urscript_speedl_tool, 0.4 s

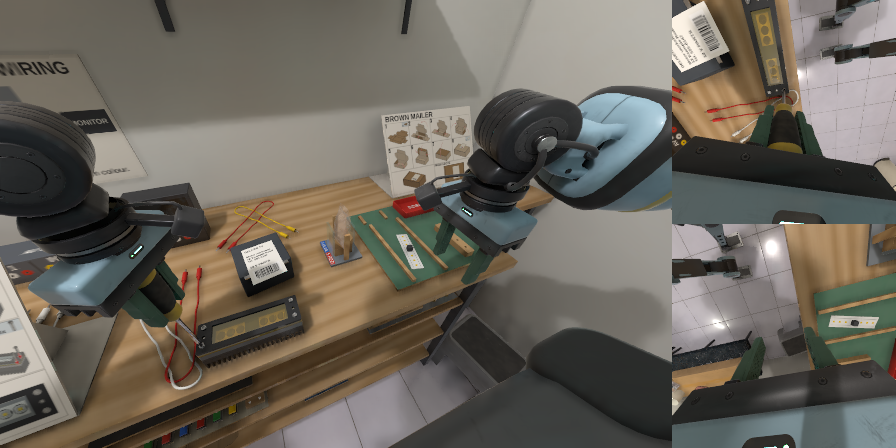R 196 281 248, 0 100 0, -35 0 94, 55. L -231 277 166, 1 100 1, -4 1 -100, 29. Base. Head -21 39. Camera 472, 0 63 78, 100 0 0

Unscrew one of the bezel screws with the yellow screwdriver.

speedl(in_tool([0.000, 0.000, 0.000, 0.00, 0.00, 0.00]), a=5) # right
rq_move(127) # right
speedl(in_tool([0.001, 0.001, -0.035, -0.02, -0.01, 0.70]), a=5) # left
rq_move(255) # left
set_base([0.000, 0.000, 0.000])
set_head([0.00, 0.00])
